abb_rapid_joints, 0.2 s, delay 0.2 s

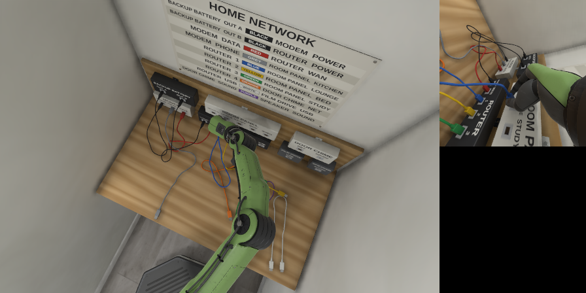R joints -36 123 71 25 72, 597 -553 1003, 41 -40 -82, 74 67 5, 3, tips 17 34 124, 16 58 125, 7 45 63, -10 43 55. Torso joints 592. Base. Camera 205 -364 2063, 28 -13 -95, -43 -90 -1
MoveAbsJ [-36.1,122.7,71.1,24.8,72.3], vmax, fine, tool0;
g_MoveTo 2.6;
Set_thumb [16.7,34.0,123.9];
Set_index [15.8,58.4,125.1];
Set_middle [6.9,44.8,62.9];
Set_ring [-10.0,43.0,55.3];
Set_torso [592.2];
Set_base [0.0,0.0,0.0];

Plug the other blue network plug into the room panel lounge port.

MoveAbsJ [-35.3,121.9,70.2,28.8,74.2], vmax, fine, tool0;
g_MoveTo 0.0;
Set_thumb [16.3,47.2,119.9];
Set_index [17.7,46.7,121.3];
Set_middle [6.9,45.8,61.9];
Set_ring [-9.9,43.0,55.3];
Set_base [0.2,0.0,0.0];
